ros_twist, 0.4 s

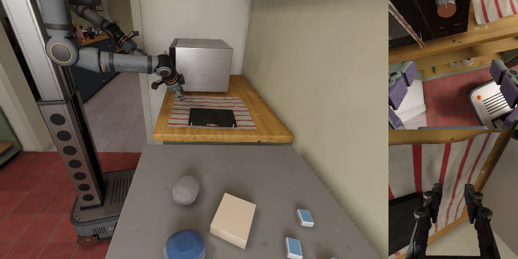R 449 -91 931, 41 53 -74, 5 80 59, 35. L 296 226 1026, 69 -25 -68, -40 -91 -7, 106. Camera 282 -965 1273, 22 83 -52, 97 -24 3

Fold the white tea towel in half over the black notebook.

right_twist: {linear: {x: -0.003, y: 0.048, z: -0.012}, angular: {x: 0.42, y: 0.44, z: -0.36}}
right_gripper: {position: 0.031}
left_twist: {linear: {x: 0.001, y: 0.000, z: 0.000}, angular: {x: 0.00, y: 0.00, z: 0.00}}
left_gripper: {position: 0.106}
